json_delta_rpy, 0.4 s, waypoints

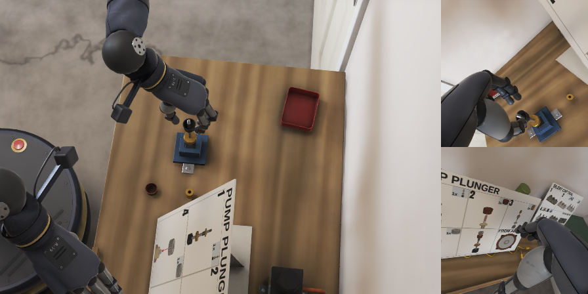R 622 -8 312, 0 0 -100, 100 0 0, 96, tips 15 -12 123, 21 106 124, 4 106 125, -13 107 122, -28 104 102. L 520 332 163, 0 0 -100, -88 -47 0, 31, tips 14 -24 124, 24 -70 125, 6 -70 125, -10 -40 66, -21 -39 59. Base. Camera 927 -73 1360, -25 31 -92, 77 64 1

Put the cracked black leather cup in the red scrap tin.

{"right": {"position": {"x": 0.6, "y": -0.2, "z": -0.5}}, "left": {"position": {"x": -8.7, "y": 10.5, "z": -1.9}, "rotation": {"roll": 0.1, "pitch": 0.3, "yaw": 0.0}, "grip": 0.34, "thumb": {"thumb_x": 0.1, "thumb_y": -0.1, "thumb_z": 0.0}, "index": {"index_x": 0.0, "index_y": -0.1, "index_z": 0.0}, "middle": {"middle_x": 0.0, "middle_y": 0.1, "middle_z": 0.0}, "ring": {"ring_x": 0.0, "ring_y": 0.0, "ring_z": -0.2}, "little": {"little_x": -0.6, "little_y": 0.0, "little_z": 0.2}}}
